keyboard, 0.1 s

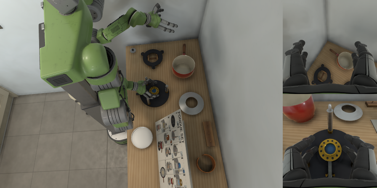R -45 1213 545, 80 59 7, 9 0 -100, 78, tips 18 -47 146, 18 47 147, -18 43 147, -18 -43 147. L 51 878 839, 72 58 40, 49 0 -87, 126, tips 18 74 147, 18 -74 147, -18 -74 147, -18 74 147. Base. Camera 2040, -11 91 39, 99 11 0

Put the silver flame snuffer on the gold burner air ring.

-
